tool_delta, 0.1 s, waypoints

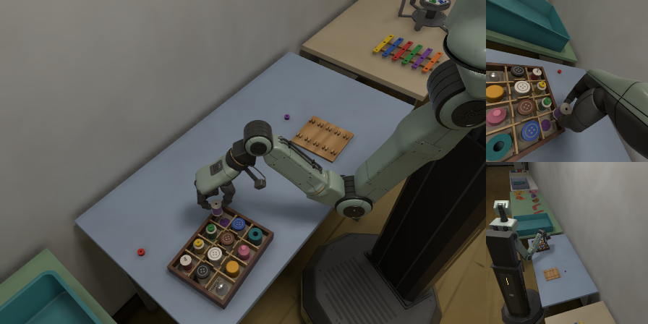R -110 907 599, -2 100 0, -99 -2 -15, 14, tips 19 33 149, 20 77 150, 8 54 75, -13 51 68. Base. Camera 1025, -3 77 64, 100 4 0

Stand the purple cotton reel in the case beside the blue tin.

R496486501501500499486t502510498i501490498m500500500r500500501 B499500500
